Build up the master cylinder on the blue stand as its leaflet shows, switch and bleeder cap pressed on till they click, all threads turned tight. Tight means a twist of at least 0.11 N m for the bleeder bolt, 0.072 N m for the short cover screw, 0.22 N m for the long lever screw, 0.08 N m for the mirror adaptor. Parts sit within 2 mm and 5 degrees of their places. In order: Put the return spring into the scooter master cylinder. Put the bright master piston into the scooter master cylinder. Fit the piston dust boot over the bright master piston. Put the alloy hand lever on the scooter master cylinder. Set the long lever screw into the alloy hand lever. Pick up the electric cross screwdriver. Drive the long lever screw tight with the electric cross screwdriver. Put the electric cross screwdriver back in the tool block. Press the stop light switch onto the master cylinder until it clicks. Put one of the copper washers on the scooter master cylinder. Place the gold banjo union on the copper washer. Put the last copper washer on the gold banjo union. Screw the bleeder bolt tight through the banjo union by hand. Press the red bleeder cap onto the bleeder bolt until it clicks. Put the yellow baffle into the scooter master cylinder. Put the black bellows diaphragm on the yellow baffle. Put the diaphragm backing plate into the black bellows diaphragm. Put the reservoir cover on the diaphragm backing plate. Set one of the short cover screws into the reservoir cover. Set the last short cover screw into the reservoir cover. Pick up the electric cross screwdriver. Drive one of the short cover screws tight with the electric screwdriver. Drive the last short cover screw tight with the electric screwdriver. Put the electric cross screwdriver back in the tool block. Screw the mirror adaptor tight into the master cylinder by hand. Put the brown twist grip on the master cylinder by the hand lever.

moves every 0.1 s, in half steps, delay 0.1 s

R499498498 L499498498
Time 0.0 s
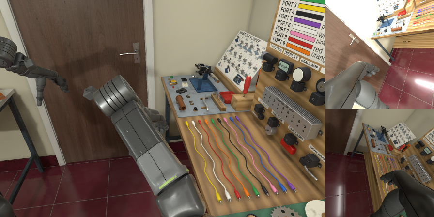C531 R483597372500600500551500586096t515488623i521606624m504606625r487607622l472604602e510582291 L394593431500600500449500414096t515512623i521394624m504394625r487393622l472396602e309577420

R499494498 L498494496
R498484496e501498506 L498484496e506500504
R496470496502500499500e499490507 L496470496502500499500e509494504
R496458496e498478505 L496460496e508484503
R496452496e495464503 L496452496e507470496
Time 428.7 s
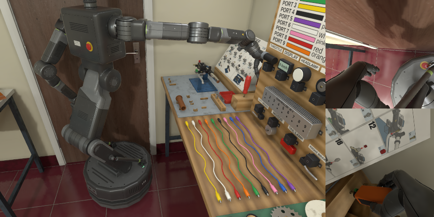C531 R634613518502586448599505512036t518522624i520572625m503571625r487570621l472567609e539554509 L349734570538583459570445455096t515512623i521394624m504394625r487393622l472396602e328612545

hold
R499498503t499519495i500489497m501495498r500498500
Rt501500500i500499500m500499500r500499500
Rt500499500i500501500m500501500r500501500l500501500
Rt500499500i500502500m500502500r500502500l500502500
Rt499499500i500502500m500503500r500503500l500503500
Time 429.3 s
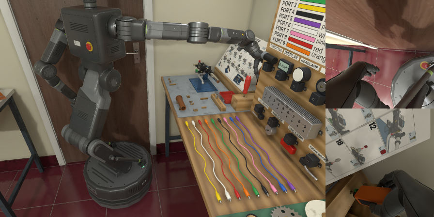C531 R634613518502586448599505513040t519519625i520574626m503572625r487571621l472568609e539554510 L349734570538583459570445454096t515512623i521394624m504394625r487393622l472396602e328612545

Rt500499500i500503500m500503500r500503500l500504500
Rt498492500i500507500m500508500r500508500l501510500
Rt498490500i500510500m500511500r500511500l500516501
Rt497492500i500507500m500507500
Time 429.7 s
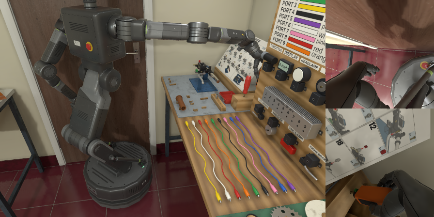C531 R634613518502586448599505513050t518514625i521580626m503579625r487577621l472576609e539554510 L349734570538583459570445454096t515512623i521394624m504394625r487393622l472396602e328612545

Rt498497500m501503500l500507500
hold
Rt499500500
R500488504
R500468509r501501500
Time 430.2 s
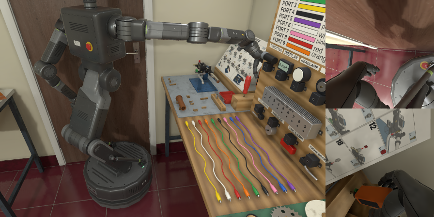C531 R634613518502586448599505513061t516509625i521585626m504584625r487584621l472586609e539554510 L349734570538583459570445454096t515512623i521394624m504394625r487393622l472396602e328612545

R499450516
R497442521
R497442530
R498442537
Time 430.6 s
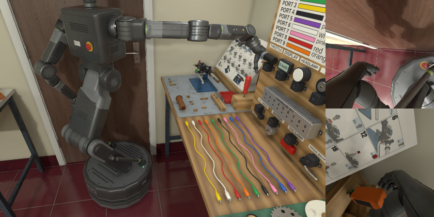C531 R634604521502586448599505513061t515509625i521585626m504584625r488585621l472586609e539550510 L349734570538583459570445455096t515512623i521394624m504394625r487393622l472396602e328612545

R498448537
R498458528
R499474521
hold
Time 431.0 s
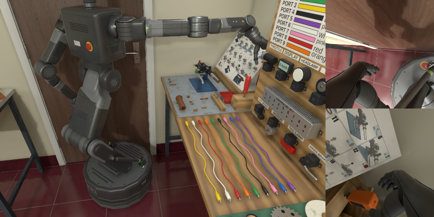C531 R634595527502586448599505513061t515509625i521585626m504584625r488585621l472586609e539547514 L349734570538583459570445455096t515512623i521394624m504394625r487393622l472396602e328612545

R500496504
hold
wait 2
Rt500498500i500503500m500495499r500499500
Rt500492501i498510501m500482490r500484496l501495501
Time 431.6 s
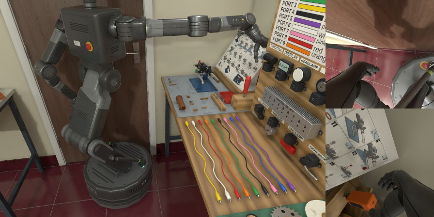C531 R634594527502585448599505512061t515509625i521585626m504584625r488585621l472586609e539547515 L349734570538583459570445455096t515512623i521394624m504394625r487393622l472396602e328612544

Rt500484500i496516500m501464470r501462478l504472495
Rt500483499i495516498m502467456r502460459l507453473
Rt500488497i497510497m502481462r502475457l505462453
Rt500494498r501492472l502484460
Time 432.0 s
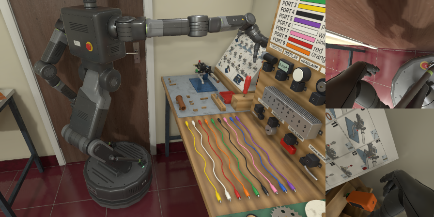C531 R634594528502585448599505513067t515492624i516603625m506545587r489543589l478545593e539547515 L349734570538583459570445455096t515512623i521394624m504394625r487393622l472396602e328612545

Rl500499480
Rm500500498r500499494l500501493
Rr500500498l501500498
Rr500500498l501500498
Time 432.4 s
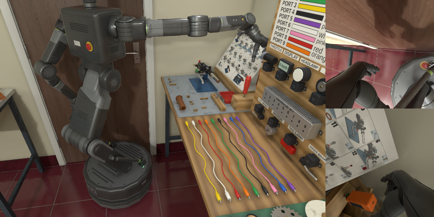C531 R634594528502585448599505513070t515488623i516603625m506543574r490539569l479539561e539547514 L349734570538583459570445454096t515512623i521394624m504394625r487393622l472396602e328612545

Rr500500498l500500499
hold
hold
Rr500501499
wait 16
Re500514500 Le500502500
Re501522502
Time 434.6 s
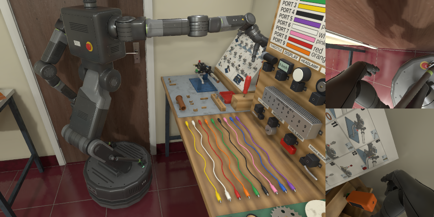C531 R634594528502586448599505513071t515488623i516603625m506543574r490540566l479539560e539547514 L349734570538583459570445455096t515512623i521394624m504394625r487393622l472396602e328612545

Re499526503
Re499522503
Re498532501
hold
